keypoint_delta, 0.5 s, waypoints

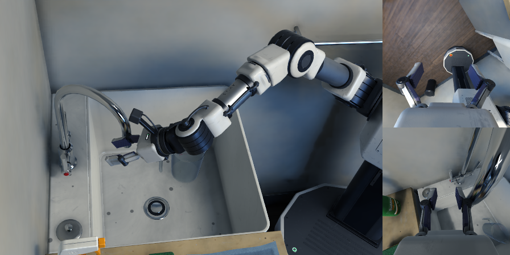R -84 976 703, -81 57 15, 19 0 98, 42. L 695 929 323, 0 100 0, -81 0 59, 96. Camera 2069, 8 77 63, 100 -10 0

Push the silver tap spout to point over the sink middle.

R512500557500501497502501505 L499500500501500500501500500
